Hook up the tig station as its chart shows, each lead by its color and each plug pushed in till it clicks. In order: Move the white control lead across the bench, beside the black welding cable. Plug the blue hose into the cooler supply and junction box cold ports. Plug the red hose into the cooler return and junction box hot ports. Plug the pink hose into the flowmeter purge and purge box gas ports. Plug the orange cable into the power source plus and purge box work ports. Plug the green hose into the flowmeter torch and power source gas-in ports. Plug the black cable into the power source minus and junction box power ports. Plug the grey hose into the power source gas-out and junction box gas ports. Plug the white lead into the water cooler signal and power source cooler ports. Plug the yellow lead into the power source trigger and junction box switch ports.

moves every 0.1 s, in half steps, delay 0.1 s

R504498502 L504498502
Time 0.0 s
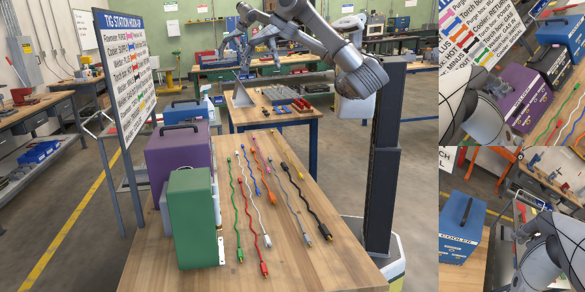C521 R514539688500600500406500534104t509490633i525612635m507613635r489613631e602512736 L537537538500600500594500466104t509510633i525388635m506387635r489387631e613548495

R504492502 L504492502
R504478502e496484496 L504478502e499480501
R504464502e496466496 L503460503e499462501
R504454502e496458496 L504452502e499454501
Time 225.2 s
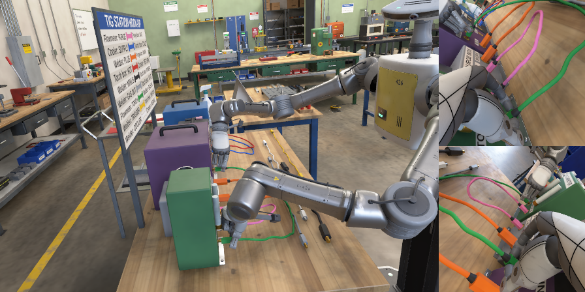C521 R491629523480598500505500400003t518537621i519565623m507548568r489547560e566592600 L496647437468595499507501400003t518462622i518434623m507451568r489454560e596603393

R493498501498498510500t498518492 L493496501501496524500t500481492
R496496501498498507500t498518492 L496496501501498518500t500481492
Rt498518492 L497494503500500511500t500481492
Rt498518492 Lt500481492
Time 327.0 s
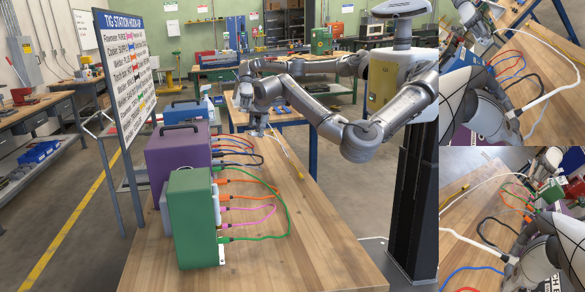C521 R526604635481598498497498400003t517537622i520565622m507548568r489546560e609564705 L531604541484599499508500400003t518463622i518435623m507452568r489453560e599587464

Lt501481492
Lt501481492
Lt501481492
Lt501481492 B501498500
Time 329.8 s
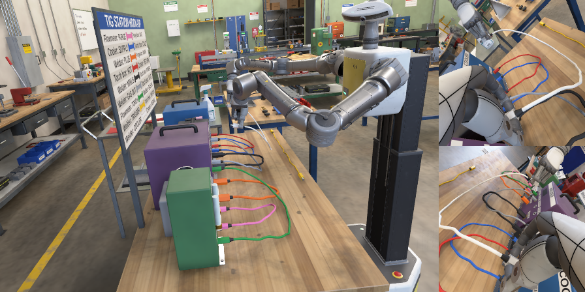C521 R509607671481598499496498400003t517537622i519565622m507548568r489546560e592566739 L513606577484599499507500400003t517463622i519435623m507452568r489453560e582588501

R454552491 L456554492t500481492
R448560491 L452562493t500481492
R449562493 L454562491t500481492
R459558494 L461558493t500481492
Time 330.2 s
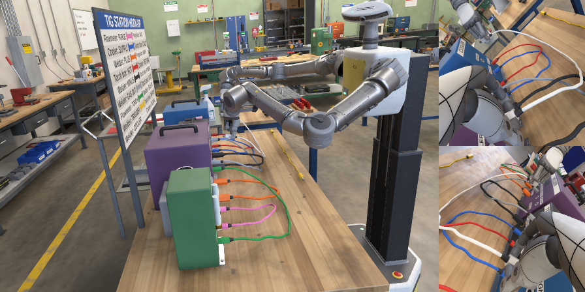C521 R497620670482598498497498400003t517537622i519565622m507548568r489546560e585574730 L502620576485599499507500400003t517463622i519435623m507452568r489453560e580592507

R470550495 L472550496t500481492
R480540497 L482540498t500481492
R487528498 L489528497t500481492
R493518498 L493518498t500481492
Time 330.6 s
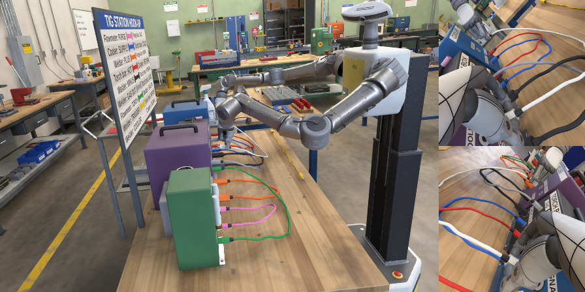C521 R492629669482598499497498400003t517537622i519565622m507548568r489546560e581578725 L497629575485599499507500400003t517463622i519435623m507452568r489453560e579594511

R499510499 L496510498t500481492
R501502499501500501500 Lt500481492
Lt500481492
Lt500481492
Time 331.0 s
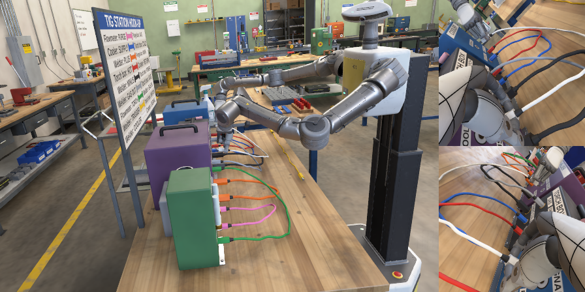C521 R491631670481598499497498400003t517537622i519565622m507548568r489546560e581579724 L496631575484599499507500400003t517463622i519435623m507452568r489453560e579594512

L504498499t500481492
R499498499500498500500 L500498500t500481492
R493498498501496499500 L493498501t500481492
R486498497503494497500 L487500501500502500500t499481492
R483498497503492497500 L483500499t499481492
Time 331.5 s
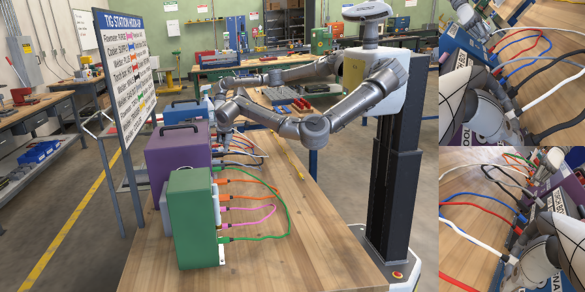C521 R490631670482598499498499400003t517537622i519565622m507548568r489546560e580579722 L495631575484599499507500400003t517463622i519435623m507452568r489453560e579594512

R483496497501494499500 L483500499t499481492
R486496497 L487498498t499481492
R490494498 L490494498t499481492
R496492498 L496492498t499481492
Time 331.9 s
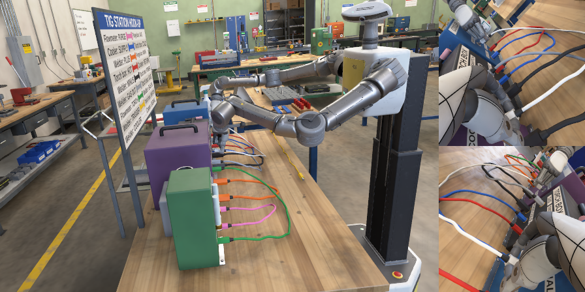C521 R486631669483599499502500400003t517537622i519565622m507548568r489546560e575578716 L490631576485599499506500400003t517463622i519435623m507452568r489453560e576592516

R499490499 L499490499t499481492
R499488499 L499488499500500503500t499481492
R497488500 L497488500t499481492
R496490498501500504500 L496490498501500504500t499481492
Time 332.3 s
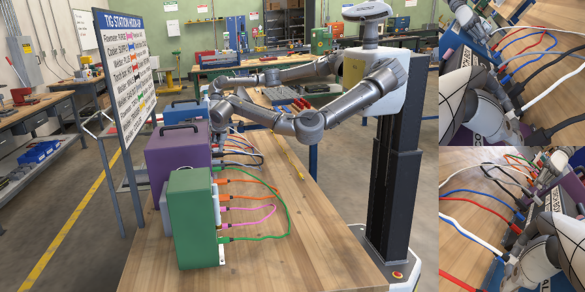C521 R485630669483599499502500400003t518537621i519565623m507548568r489546560e574577715 L490630576484599499506500400003t517463622i519436623m507452568r489453560e576591517

R496492498500500506500e495492494 L496494498500500506500t499481492
Lt499481492
Rt502517493i503485493 Lt499481492
Rt502517493 Lt499481492
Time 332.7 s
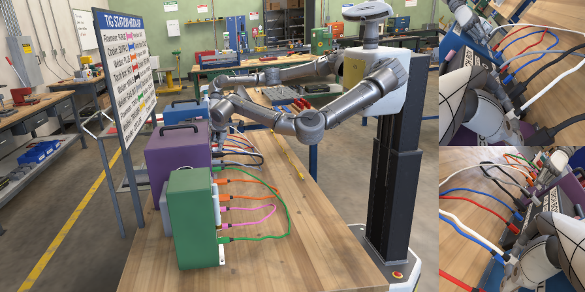C521 R484629669481598499502500400003t518538621i519565623m507548568r489546560e574576716 L489629576481598499506500400003t517463622i519436623m507452568r489453560e576591516

Rt502517493 Lt499481492
Rt502517493 L501496499t499481492
Rt502517493 Lt499481492
R500496497500500503500t503526488i504477487 L501496499500500503500t501473487i505524486
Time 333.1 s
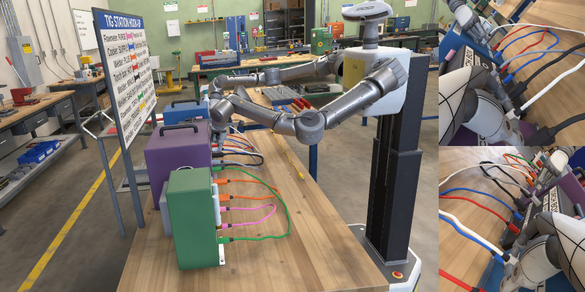C521 R484629669481598499502500400003t518538621i519565623m507548568r489546560e574576716 L489629576481598499506500400003t517463622i519436623m507452568r489453560e576591516

R501498499500500508500t504530484i505473483 L501496499500500508500t502468484i506528482
R501498499500502514500t504532483i505472482 L501498499501500513500t502467483i506529481
R500496497499502517500t505532484 L501496499501500516500t502467483
R497494497498500516500t504532484 L499496499500500514500t502467482
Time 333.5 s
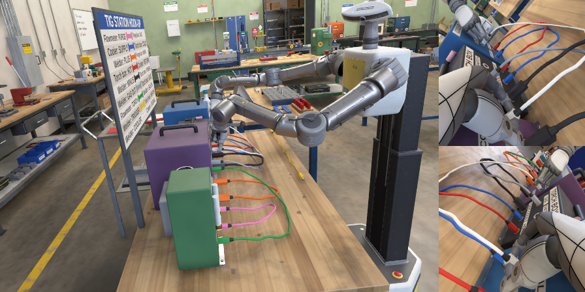C521 R484629669476597500502500400002t518538621i519564622m507548568r489546560e576577718 L489629575477597499506500400002t518463622i519436623m507452568r489453560e577593515

R493494496498500510500t504531483 L493496498500500508500t502467482
R487496495t504532483 L487496498500500506500t502467482
R482496495t504532483 L484496498t502467482
R479494495t504532483i505472483 L482496498t502467482
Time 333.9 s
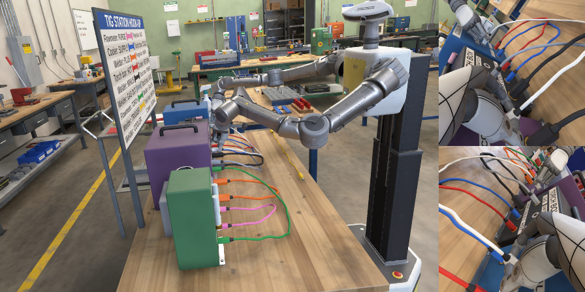C521 R483629669470595499501500400002t518538622i520564622m507548568r489546560e578579719 L488629575470595498506500400002t518463622i520436622m507452568r489453560e578594514

R482496495t504532483 L480496499t502467482
R483496497t504531484i506471481 L486498500t502467482
Rt504531484 Lt504467483
Rt504531484 Lt504467483
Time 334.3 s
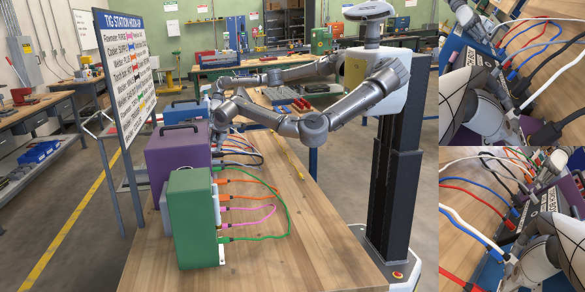C521 R482629669470595499502499400002t518538621i519564622m507548568r489546560e577579718 L487629575470595499507501400002t518463622i520436622m507452568r489453560e577594515

Rt504531484 Lt504467483
Rt504531484i506472482 Lt504467483
R486496497t502517494i503484493 Lt502482493i503516492
Rt500500501i500499500 Lt500499500i500501500
R490498498t500499500i499500500 L493498498t500501500i498500500
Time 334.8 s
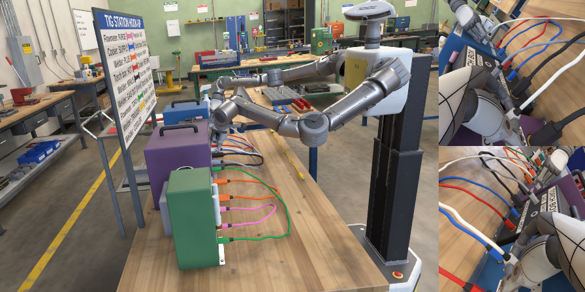C521 R482629669469595499502500400003t518537622i520564622m507548568r489546560e576579718 L486629575470595499507501400003t517463622i524437623m507452568r489453560e577593515

R496498498i499500500 L500500497i497499500
R503496500t500500499i500500499 L504496499i499500499
R508492500i500501500 L511492498t500500499i499500499
R518482499t499496500i499504500m500500501r500500501 L520484498t499504499i498496499m500500501r500500501
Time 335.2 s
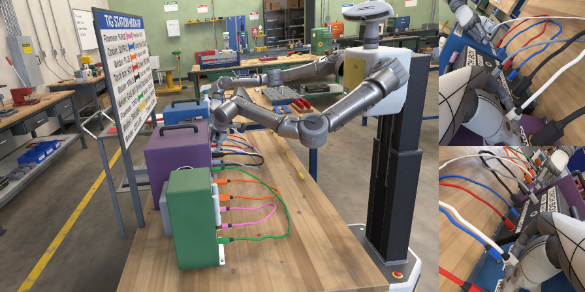C521 R482629669468595499502500400006t517535622i519566623m507548568r489546559e577579719 L486629575469595499506501400006t517465622i520434623m507452568r489453560e578594514

R528468501t499492500i499507500m500499506r500499502 L530472500500498497500t499508500i498492500m500501506r500500504
R540460501500504497500t499495500i499505500r500499506 L538460500501496499500t499504500i499496500r500502505
R547456500499508496500t499496501i499503501m500500506r500499506 L545454501501492499500t499503501i499497501m500500506r500503506
R550456500497516497500i500501501m500500505r500499506 L550458500503484497500t500501500m500500506r500502506
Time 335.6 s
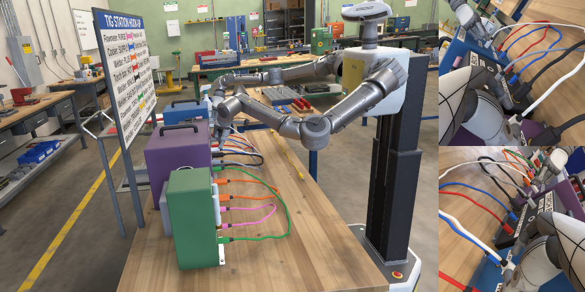C521 R486624669469595500500500400014t516529621i518573623m507547573r489545562e581577725 L491624575470595498508501400014t516471622i518428623m507453573r489454564e580594509

R554460502496522496500m500500505r500499505e534476545 L554464502504478496500r500501505
R556468505495528494500r500499504 L554468499506472495500t500501500m500500503
R553474510495532494500m500500502 L553476495507466493500m500500502
R549484514493536493500 L549484487507464493500r500500501
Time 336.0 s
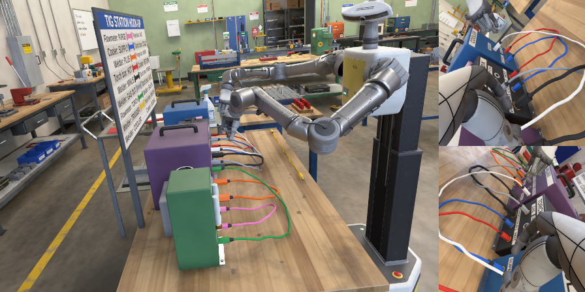C521 R499615670472596503481497402017t516528622i518574624m507547579r489544570e593571739 L504615575473596496527504404016t516472622i517427623m507453579r489456571e587597501

R542490521493536493500r500500501 L543490476506464495500
R537494525495536494500 L539496469506464495500
R533498529495536494500 L536500466506464495500
R531500534495536494500 L532500461506464495500
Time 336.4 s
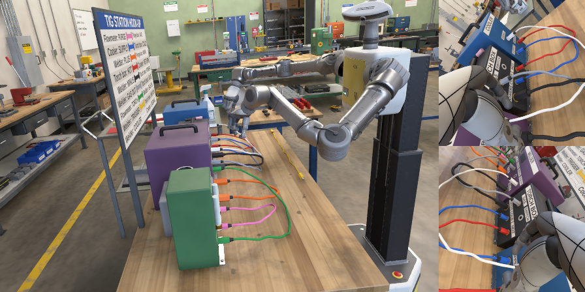C521 R507613675477597505458495409017t516528622i518574624m507547580r489543571e600569745 L512614571478597494550506413016t516472622i517427623m507453580r489456571e592601497

R530500535495536494500 L534500460504466493500
R531500534495536494500 L535502462504466493500
R531500534495536494500 L534502460506464495500
R531500534495536494500 L534500460506464495500
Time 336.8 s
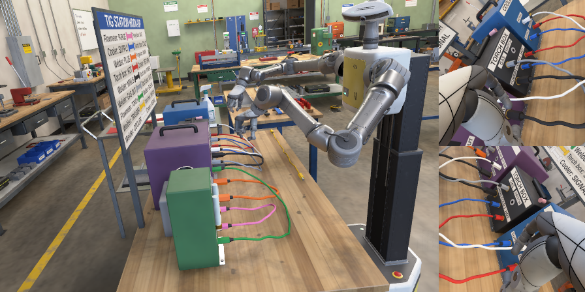C521 R514614682483598506434493425017t516528622i518574624m507547580r489543571e609567751 L519614563484598493571507430016t516472622i517427623m507453580r489456571e599605492

R531502534495536494500 L534500460504464493500
R531502534495536494500 L532502461504464493500
R530500535495536494500 L532502461506464495500
R530500535495536494500 L534500460506464495500
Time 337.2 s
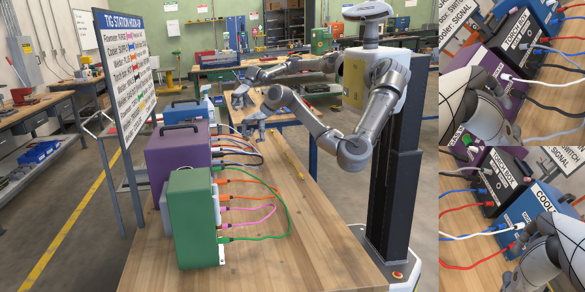C521 R521615691490599505414494449017t516528622i518574624m507547580r489543571e620565756 L527615553490599495589506456016t516472622i517427623m507453580r489456571e607610488

R531500534496536493500 L535502459504464493500
R531500534496536493500 L534502460504464493500
R530500535495536494500 L532500461503464494500
R529500533496534496500 L531502463503466494500
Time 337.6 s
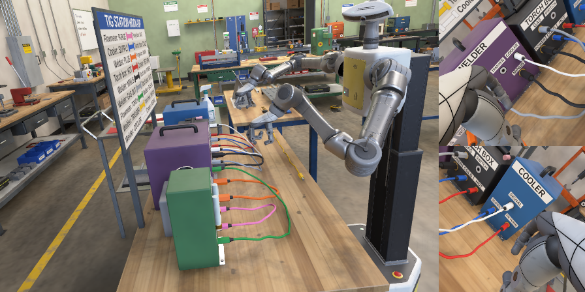C521 R528615698495600503403496474017t516528622i518574624m507547580r489543571e627562758 L534615544495600498598504482016t516472622i517427623m507453580r489456571e613613485

R526500528497530494500 L529502467503470494500
R521500522497522494500 L522500474503476494500
R515500513499514496500 L515500481502484496500
R510500507499510499500 L509500489500492497500
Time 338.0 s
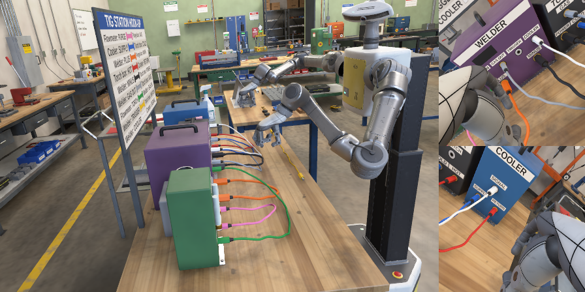C521 R532615704499600500400499493017t516528622i518574624m507547580r489543571e630560760 L539615539499600500600501502016t516472622i517427623m507453580r489456571e616614485

hold
hold
hold
B496499500
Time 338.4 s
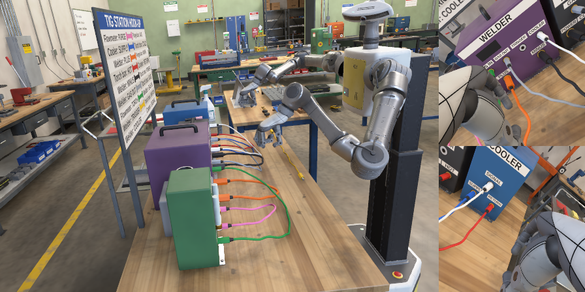C521 R533615705500600500400500497017t516528622i518574624m507547580r489543571e631560760 L540615537500600500600500505016t516472622i517427623m507453580r489456571e616614484

B486496500
B471492501
B458489501
B450487501
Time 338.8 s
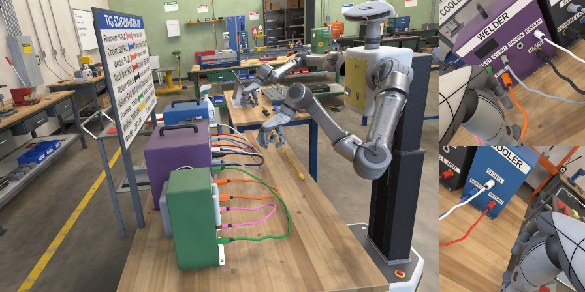C521 R540616707500600500400500497017t516528622i518574624m507547580r489543571e642559763 L547616539500600500600500505016t516472622i517427623m507453580r489456571e627614488

B447486501
B449486502
R493502498 B456488502
L494504497 B469492501
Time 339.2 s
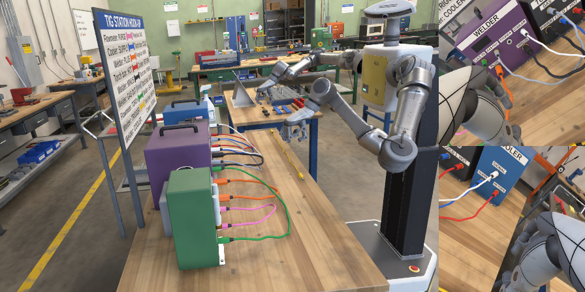C521 R564615714499600500400499497017t516527622i518574624m507547580r489543571e662560770 L572615546500600500600500506016t516472622i517427623m507453580r489456571e649614494

B483496500
hold
hold
hold
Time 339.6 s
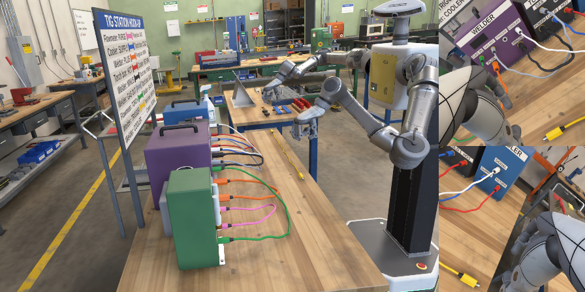C521 R569615715500600500400499497017t516527622i518574624m507547580r489543571e666560771 L577616548500600500600500506016t516472622i517427623m507453580r489456571e653614495

hold
hold
hold
hold
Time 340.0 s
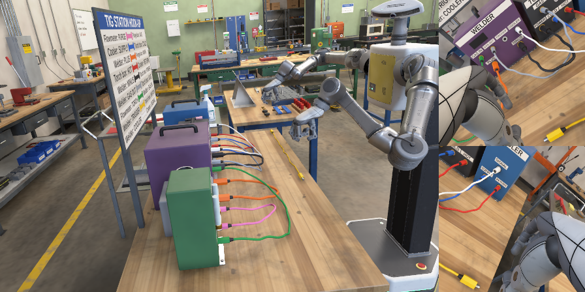C521 R570615715500600500400500496017t516527622i518574624m507547580r489543571e667560771 L578615548500600500600500506016t516472622i517427623m507453580r489456571e653614495

hold
hold
R504500499 L503500500
R504510499 L504512499
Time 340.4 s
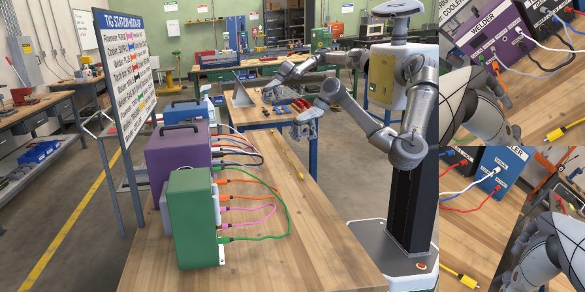C521 R569615715500600500400500496017t516527622i518574624m507547580r489543571e666560771 L577616548500600500600500506016t516472622i517427623m507453580r489456571e653614495

R503526500 L503528497
R501552499 L500552497
R501572499 L500570500
R501580499 L500578500
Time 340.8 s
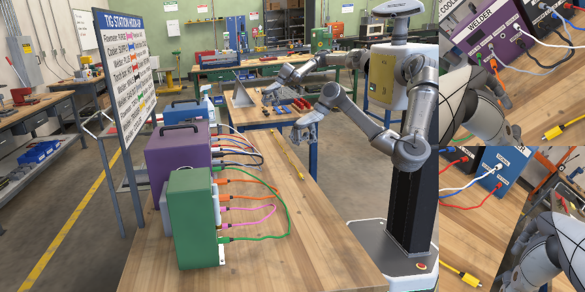C521 R569624715500600500400500496017t516527622i518574624m507547580r489543571e666567770 L577624547500600500600500506016t516472622i517427623m507453580r489456571e659619496

R500576500 L500576500
R501560499 L501560499
R501538499 L501540499
R503518500 L501518499
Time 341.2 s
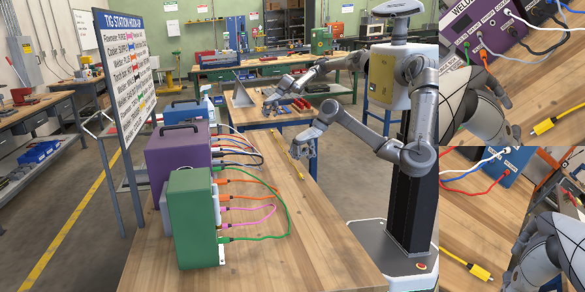C521 R569639715500600499400500496017t516527622i518574624m507547580r489543571e666577769 L576639548500600500600500506016t516472622i517427623m507453580r489456571e665624498

hold
hold
hold
hold
R503512489t500501500i500499500 L501514507
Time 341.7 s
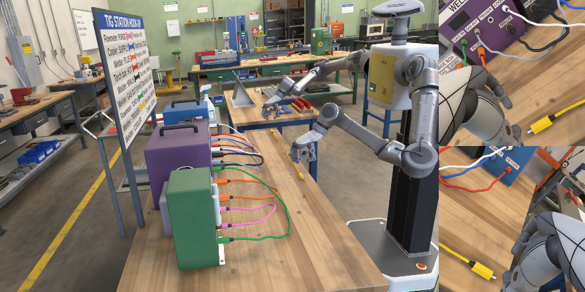C521 R569640715500600500400500497017t516527622i518574624m507547580r489543571e666577769 L576640548500600500600500506016t516472622i517427623m507453580r489456571e665625498

R502532479501498499500 L499534517500502500500t500499500i500501500
R502554470 L499556528
R503568465 L499570534500502500500
R505566470 L501566527
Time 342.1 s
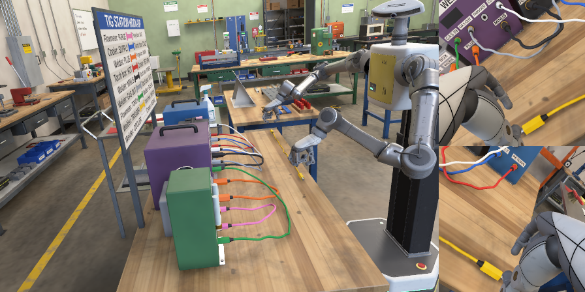C521 R569647712500600500400500496016t516528622i518573624m507547580r489543571e664584767 L576647551500600500600500505015t516472622i518427623m507453580r489456571e666628501

R505552482t500502500i500498500 L501554516t500498500i500501500
R503538492t501505500i500495500 L503538506t501495500i501505500
R502524496t501505500 L503524500
R501512499t501505500i501495500e496506496 L503514497t501495500i501505500
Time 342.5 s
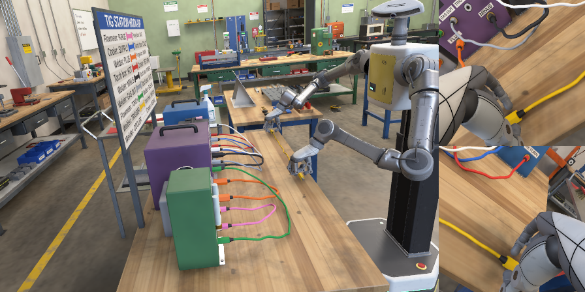C521 R569660707501600500400501496011t517531622i518570624m507547580r489543571e664596762 L576660556500600500600500504011t517468622i518430624m507453580r489456571e670633505

R501506499t501505500i501495500e496500498 L501506499t501495500i500505500
Rt500502500 L503506500t500499500i500501501
Rt501507498i501495498m500500499r500500499 Lt501494498i501505498m500500499r500500499
R504506499t501514495i502488494m500500497r500500497 Lt501487495i502512494m500500496r500500497
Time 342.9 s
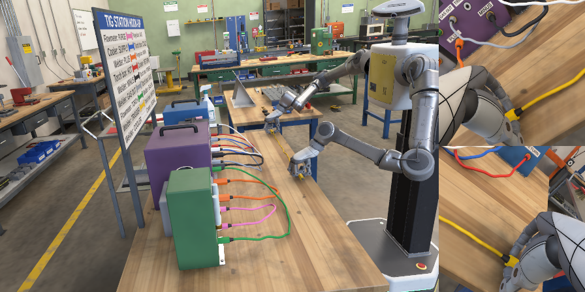C521 R569661707500600500400500496006t517534623i519567624m507547580r489543571e664595762 L576661555500600500600500505007t517466622i519433623m507453580r489456571e670633505

Rt502520492i503483491m500500496 Lt502481493i503517492
R504502499t502519493r500500497 L503502500t502482494m500500497r500500497
R503496500t502518494i503484493m500500497r500500497 L503496500t502482494m500500497r500500497
R501482499t502518494m500500497r500500497 L501482499t501483494m500500497r500500497
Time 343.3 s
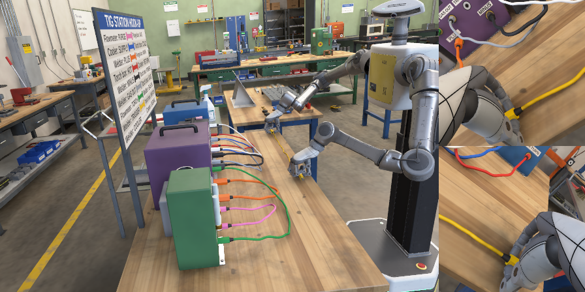C521 R569661707500600500400500496004t517536621i519565622m507547576r489544568e664595762 L576661556500600500600500505004t517464621i519435622m507453576r489456568e670633505

R501466499t501518493m500500497r500501497 L501468499t501483493m500500497r500500497
R503462500t502518492m500500497r500501497 L504464499t501482493m500500497r500499497e485486490
R503470500t502519492m500500497r500501497 L504470499t501482493m500500497r500499497
R503482497t502518492m500500497r500501497 L501482499t501482493m500500497r500499497
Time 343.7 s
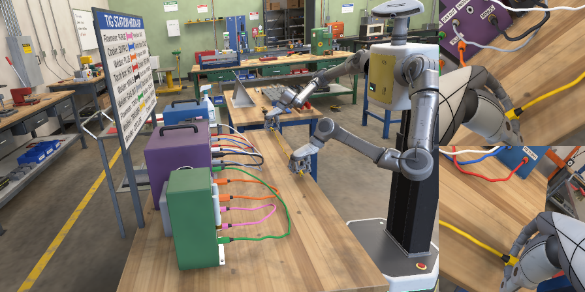C521 R569655707500600500400500496003t517536622i520565622m507547572r489545564e663591764 L576656556500600500600500505004t517464622i519435622m507453571r489456563e668631504

Rt502518492m500501497 Lt501482493m500499497r500499498
Rt502518492r500501498 Lt501482493
Rt502518492r500501499 Lt501482493r500498499
Rt502518493 Lt501482493
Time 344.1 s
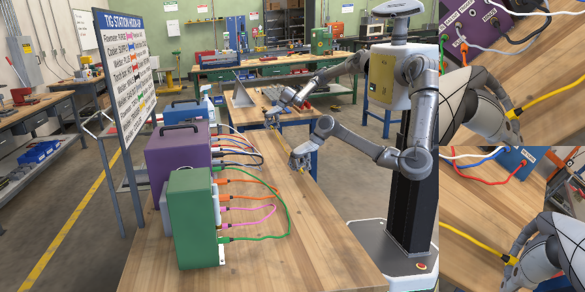C521 R569654707500600500400500496004t517536622i520565622m507548568r489546561e663591764 L576654556500600500600500505004t517464622i519435622m507452568r489455561e667631504

Rt502518493 Lt501482493
Rt502518493 Lt501482493
Rt502518492 Lt501482493
Rt502519492 Lt502482493i502514494
R501492499500498500500 L501494499500502500500t502482493
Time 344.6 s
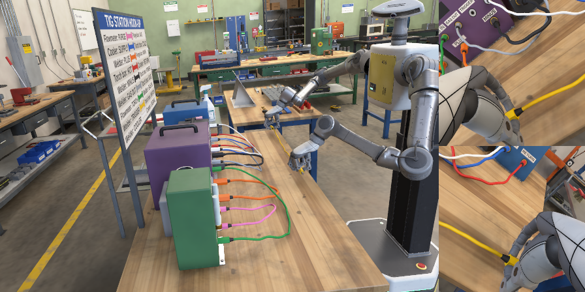C521 R569654707500600500400500496004t517536622i520565622m507548568r489546560e663591764 L576654556500600500600500504004t517464622i519435622m507452568r489453560e667631504

R497482497500496500500 L499482501499506501500t501482493
R495464494501490501500 L494464503499510501500t502482493
R489444491501484501500 L489444505499514501500t502482492
R485426487501480501500 L484426509499520501500t502482492
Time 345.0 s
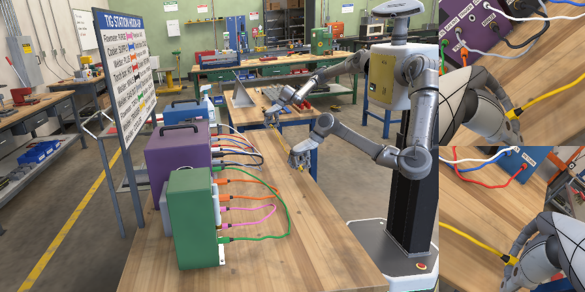C521 R568649707500600501400500490004t517536622i520565622m507548568r489546560e661586765 L575649556499600499600501499004t517464622i519435622m507452568r489453560e663627502

R482412484501476504500 L481414512499526501500t502481492i503516493
R482408478501474504500 L480410511499528501500t502481492
R484416471503472503500 L481416509499528501500t502481492
R484430463503470503500 L483428508498530504500t502481492
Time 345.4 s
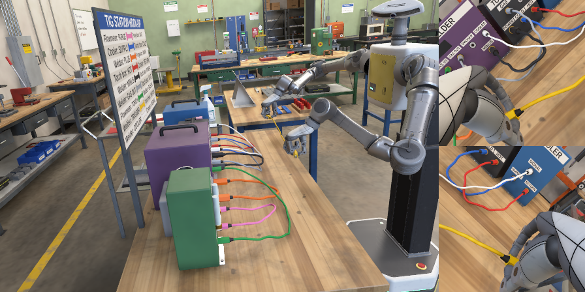C521 R564633704497600502403498475004t517536622i520565622m507548568r489546560e658576766 L571634558498600498598501483003t517463622i520436622m507452568r489453560e655620499

R486448450503468503500 L484448507498532504500t502481492
R489462439503466503500 L486464502497534503500t502481492
R491474429500466503500i501486494 L486476500497536503500t502481492
R493482425501466504500 L489482500500534503500t502481492i502515493
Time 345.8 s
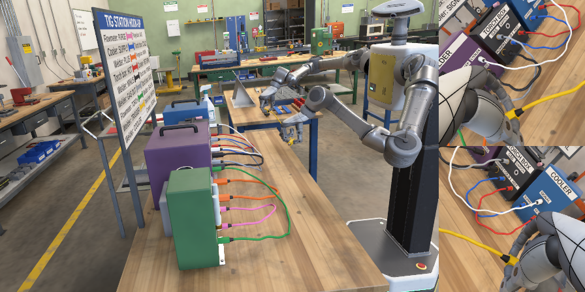C521 R560621692494600504414497450004t517536622i520565622m507548568r489546560e648572763 L566621560495600495590503456003t517463622i520436622m507452568r489453560e648609495

R493484425501466504500e451506472 L489484500500534503500t502481492
R494484426503466503500e447502467 L490486498498536504500t502481492
R494484426503466503500e447504464 L489484500498536504500t502481492
R494484423501466504500e447504462 L489484500497534503500t502481492
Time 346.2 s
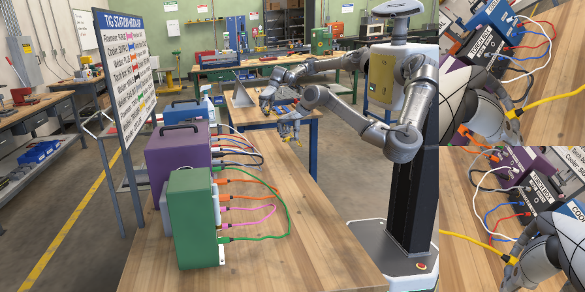C521 R558619677491600504427496431004t517536622i519565622m507548568r489546560e641572758 L563619560492600496577504436003t517463622i520436622m507452568r489453560e647605493

R493484425501466504500 L489484500497534503500t502481492
R494484426501466504500 L490484501497534503500t502481492
R494484426503466503500 L490484501497534503500t502481492
R492484428503466503500 L489484502497536503500t502481492
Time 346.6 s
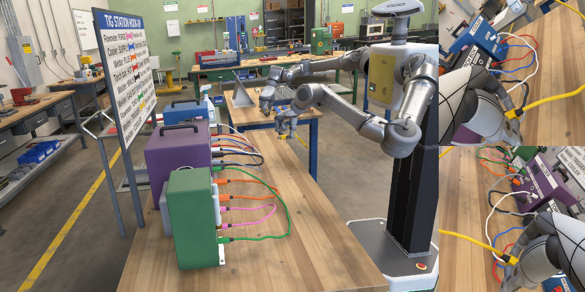C521 R556615659487599503450496413004t517536622i519565622m507548568r489546560e627572747 L560615561488599496555503417003t517463622i520436622m507452568r489453560e642598492

R493482425501466504500 L487484501498536504500t502481492
R494482426501466504500 L489484500498534504500t502481492
R494484426501466504500 L490484501497534503500t502481492
R494484432501468504500 L490486501496532501500t502481492
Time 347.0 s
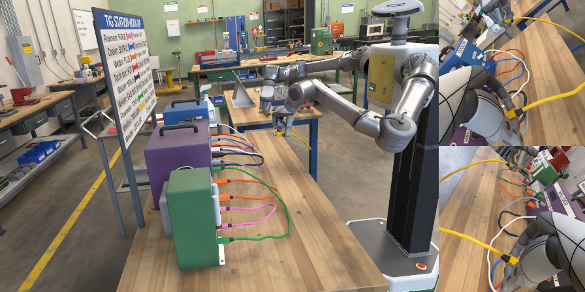C521 R553612643484599501475497403004t517536622i519565622m507548568r489546560e616572736 L557612561484599497531503405003t517463622i520436622m507452568r489453560e637593493

R493486440503472503500 L491486503499530501500
R496488452503478503500 L494488503499524501500
R498490466500484503500 L497490500499516501500
R502492482499490501500 L500492500499508501500
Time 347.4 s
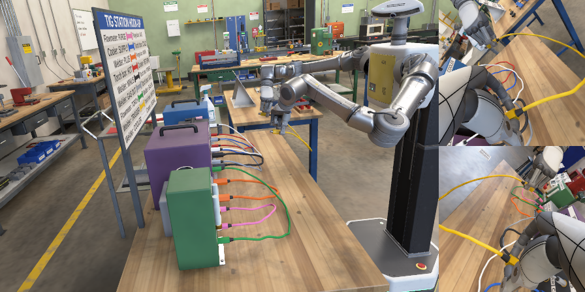C521 R551610630482598500494499400004t517536622i519565622m507548568r489546560e609570726 L554610561482598499511501401003t517463622i520436622m507452568r489453560e633589495

R503496494
L503498503
L501498501500500500500
L501498501
